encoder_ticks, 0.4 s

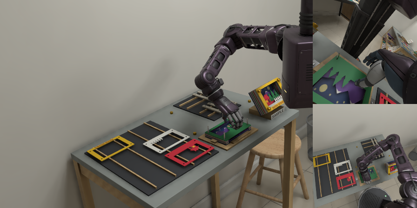R joints 79 61 -108 118 112 -71 -89, 279 -185 74, -10 -8 -99, -75 66 2, 53, tips 12 6 105, 18 72 106, 3 72 105, -11 72 102, -23 73 91. Torso joints 683. Base. Camera 365 1225 834, 13 -90 -42, -99 -9 -11
2944,2747,820,3392,3322,1237,1031,53,12,6,105,18,72,106,3,72,105,-11,72,102,-23,73,91,683,0,0,2048

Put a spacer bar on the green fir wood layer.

2974,2751,806,3404,3337,1233,1036,26,12,18,105,18,57,106,3,57,106,-11,57,102,-23,58,92,684,0,0,2048
